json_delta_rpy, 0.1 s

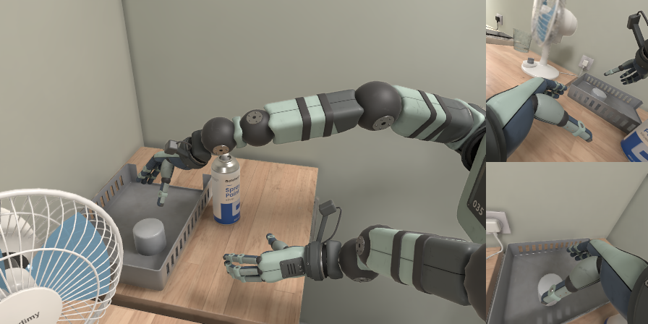R 777 -112 1022, 49 34 -80, 56 -83 0, 81, tips 12 -11 103, 18 89 104, 3 90 105, -11 90 102. L 572 14 977, 56 -75 -35, -80 -60 0, 81, tips 13 10 103, 17 -89 104, 4 -90 105, -10 -90 102. Camera 590 541 1494, -1 -85 -53, -100 1 0

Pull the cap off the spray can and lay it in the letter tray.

{}
